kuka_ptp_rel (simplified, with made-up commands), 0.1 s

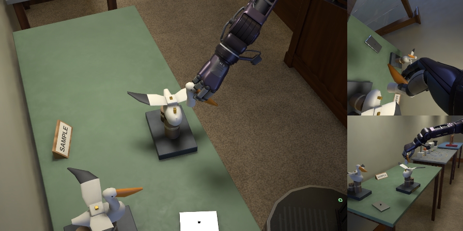R joints 105 24 -108 93 78 -36 -8, 587 32 1098, 49 -11 -87, 22 98 0, 8, tips 13 28 104, 20 49 105, 5 48 105, -8 36 47, -18 35 43. Torso joints 731. Base. Camera 571 765 1875, 8 -64 -76, -99 -12 0

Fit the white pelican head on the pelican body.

PTP_REL {A1 0.02, A2 -0.27, A3 -0.07, A4 -0.20, A5 -1.34, A6 -0.63, A7 2.23}
GRIP(0.0)
